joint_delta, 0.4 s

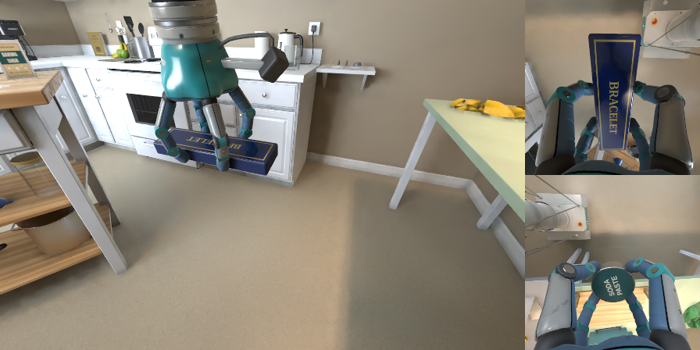R joints 94 46 -61 115 -81 99 -46, 382 -105 1145, 13 0 -99, 70 -70 10, 52, tips 0 -32 123, 33 0 123, 0 33 123, -32 0 123. L joints 69 55 -66 125 -104 91 -52, 387 191 985, 13 1 -99, -69 -71 -10, 66, tips 0 42 123, 37 0 123, 0 -38 123, -41 0 123. Torso joints 499. Base. Head 21 33. Camera 161 32 1112, 78 30 -55, 36 -93 0

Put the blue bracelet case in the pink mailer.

R501501501503501500502485t500512497i482499495m504483495r515499496 L500501501503500501502485t500489498i485503496m498515496r518503496 B404500498
